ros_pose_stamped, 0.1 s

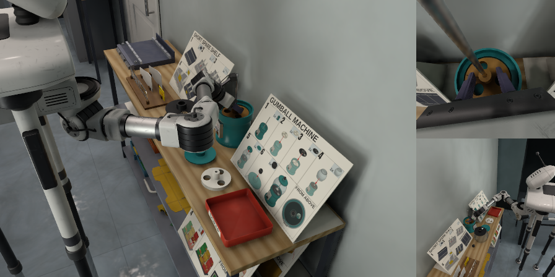R 811 91 147, 69 12 -71, 18 -98 1, 46. Camera 197 -964 909, 34 72 -60, 91 -42 0
pose: {position: {x: 0.8107, y: 0.0914, z: 0.1469}, orientation: {x: -0.921, y: -0.083, z: -0.379, w: 0.030}}
gripper: {position: 0.0461}

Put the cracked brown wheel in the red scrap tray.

pose: {position: {x: 0.8100, y: 0.0915, z: 0.1448}, orientation: {x: -0.921, y: -0.083, z: -0.379, w: 0.030}}
